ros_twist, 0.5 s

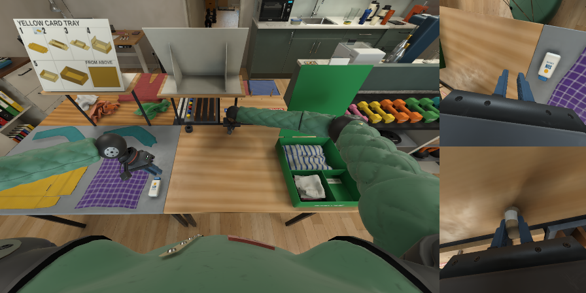R 864 -74 30, 38 0 -93, 1 100 0, 22. L 442 281 180, 0 -43 -90, 0 90 -43, 20. Base. Head 0 52. Camera 138 4 762, 61 0 -79, 0 -100 0

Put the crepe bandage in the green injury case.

right_twist: {linear: {x: -0.001, y: 0.001, z: 0.000}, angular: {x: -0.01, y: 0.01, z: 0.00}}
right_gripper: {position: 0.016}
left_twist: {linear: {x: 0.000, y: 0.000, z: 0.000}, angular: {x: 0.00, y: 0.00, z: 0.00}}
left_gripper: {position: 0.020}
cmd_vel: {linear: {x: 0.000, y: 0.000}, angular: {z: 0.000}}
head: {pan: 0.00, tilt: 0.00}
